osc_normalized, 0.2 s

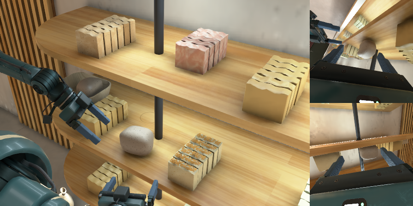R 382 -222 976, 91 36 -20, -38 92 -11, 110. L 439 -58 1054, 26 -67 -69, 88 46 -11, 101. Camera -114 -639 1653, 69 48 -54, 57 -82 0

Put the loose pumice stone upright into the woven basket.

[0.000, 0.000, 0.000, 0.000, 0.000, 0.000, -1.00, 0.074, -0.059, -0.040, -0.015, -0.032, -0.028, -0.84]
